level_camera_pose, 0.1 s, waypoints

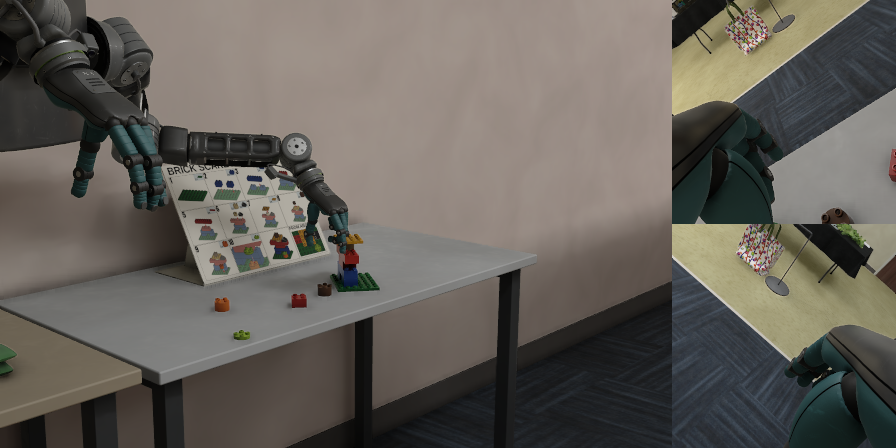R -243 170 1009, 0 100 0, 85 0 -52, 96, tips 15 -12 123, 21 106 124, 4 106 125, -13 107 122. L -22 455 1987, 0 100 0, -75 0 66, 60, tips 16 0 122, 18 -98 124, 5 -52 107, -10 -41 66. Base. Camera 1308, 0 20 98, 100 0 0
R439543502500600500585500448096t500500500i500500500m500500500r500500500 L494614747500600500425500566060t500500500i500500500m500500500r500500500 B500500500

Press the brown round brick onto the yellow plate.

L494614747500600500425500566096t499513501i505493501m501446519
